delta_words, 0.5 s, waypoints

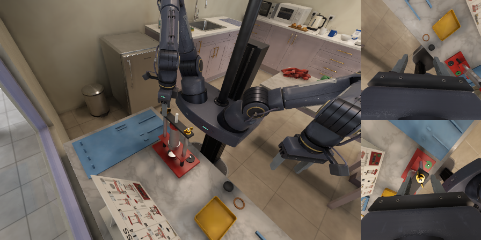R -20 474 551, 0 100 0, 18 0 98, 52. L 380 436 264, 0 100 0, -99 0 10, 68. Base. Camera 762, 7 70 72, 100 -9 0

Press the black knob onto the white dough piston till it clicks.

R left 19 up 34 away 33 ccw 9 L left 33 down 109 away 28 ccw 3 B500500500
